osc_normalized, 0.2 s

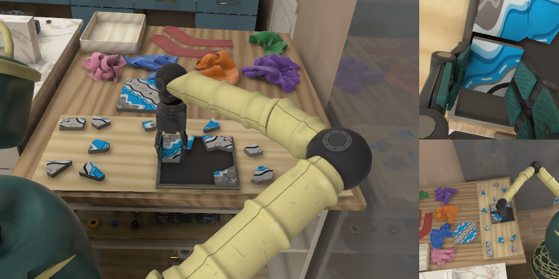R 599 133 879, 0 -1 -100, 65 -76 0, 51. Base. Camera -63 -492 1615, 64 47 -60, 63 -77 6

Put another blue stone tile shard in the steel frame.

[0.000, 0.005, -0.038, 0.000, 0.000, 0.000, 0.25, 0.000, 0.000, 0.000]
